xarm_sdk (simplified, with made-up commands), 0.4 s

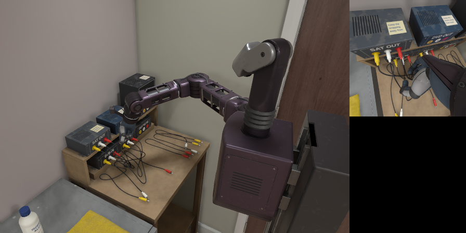R 554 -164 977, -4 57 -82, 54 -68 -49, 10, tips 14 24 90, 14 56 92, 6 37 62, -8 34 55, -18 32 50. Base. Camera 56 538 1619, 30 -80 -51, -93 -37 3
arm.set_servo_cartesian([554.4, -164.4, 976.9, -149.0, -16.4, 28.9])
arm.set_gripper_position(108)
arm.move_thumb(14.4, 23.5, 90.4)
arm.move_index(14.4, 55.7, 91.6)
arm.move_middle(5.7, 37.0, 61.6)
arm.move_ring(-8.1, 33.9, 54.9)
arm.move_little(-17.8, 32.5, 49.8)
base.move(0.0, 0.0, 0.0)

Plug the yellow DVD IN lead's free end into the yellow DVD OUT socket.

arm.set_servo_cartesian([513.9, -134.7, 962.2, -158.5, -18.3, 78.5])
arm.set_gripper_position(109)
arm.move_thumb(14.6, 23.0, 90.9)
arm.move_index(14.3, 56.4, 91.2)
arm.move_middle(4.7, 37.0, 62.7)
arm.move_ring(-8.1, 33.7, 55.0)
arm.move_little(-17.6, 32.5, 49.9)
